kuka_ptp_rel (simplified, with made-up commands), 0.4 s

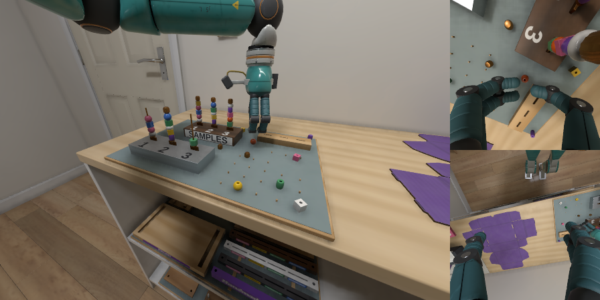R joints 134 73 -66 108 128 -110 -16, 370 -172 388, 0 0 -100, 0 100 0, 126, tips 0 -75 146, 12 74 147, -12 74 147. L joints 86 58 -63 92 -93 88 86, 524 192 46, -5 -4 -100, 84 54 -6, 15, tips 0 17 130, 12 -15 131, -12 -16 131. Torso joints 430. Base. Head 34 29. Camera 178 51 191, 73 49 -48, 56 -83 0

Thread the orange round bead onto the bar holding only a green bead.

L: PTP_REL {A1 -2.05, A2 -0.75, A3 -0.88, A4 -0.41, A5 -1.80, A6 -2.17, A7 -0.26}
L: GRIP(14.7)
